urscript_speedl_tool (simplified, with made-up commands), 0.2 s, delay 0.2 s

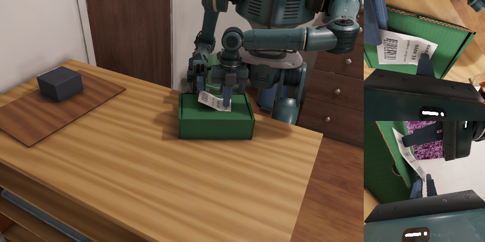R 68 544 911, -1 1 -100, 0 -100 -1, 11. L 152 561 865, -1 99 -13, 100 1 -1, 0. Base. Camera 653, 1 59 80, 100 -1 0

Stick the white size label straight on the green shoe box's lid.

right: speedl(in_tool([-0.113, 0.067, -0.077, 0.00, 0.00, 0.00]), a=5)
right: rq_move(222)
left: speedl(in_tool([-0.011, -0.053, -0.069, 0.00, 0.00, 0.00]), a=5)
left: rq_move(250)
set_base([0.000, 0.000, 0.00])
